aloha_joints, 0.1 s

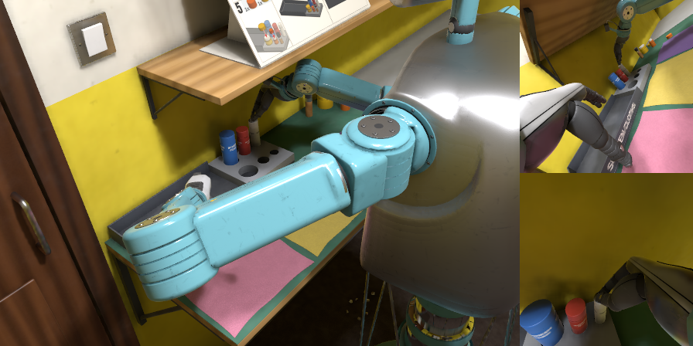R joints 41 12 -34 91 1 -72 87, 631 -107 126, 38 46 -80, 78 -63 1, 0, tips 17 40 124, 17 49 125, 6 44 68. L joints 98 75 -125 117 15 -3 61, 459 244 118, 27 -26 -93, -68 63 -37, 96, tips 15 12 123, 21 -106 124, 4 -106 125. Torso joints 336. Base. Camera -217 738 813, 57 -57 -60, -75 -66 -9
[1.709, 1.300, -2.181, 2.039, 0.266, -0.057, 1.059, 1.00, 0.015, 0.012, 0.123, 0.021, -0.106, 0.124, 0.004, -0.106, 0.125, 0.716, 0.216, -0.600, 1.591, 0.013, -1.253, 1.518, 0.00, 0.017, 0.040, 0.124, 0.017, 0.049, 0.125, 0.006, 0.044, 0.068, 0.336, 0.000, 0.000, 0.000]

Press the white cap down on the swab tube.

[1.713, 1.296, -2.184, 2.035, 0.268, -0.056, 1.060, 1.00, 0.015, 0.012, 0.123, 0.021, -0.106, 0.124, 0.004, -0.106, 0.125, 0.707, 0.215, -0.604, 1.569, 0.008, -1.234, 1.520, 0.00, 0.020, 0.073, 0.107, 0.024, 0.018, 0.106, 0.006, 0.044, 0.066, 0.336, 0.000, 0.000, 0.000]
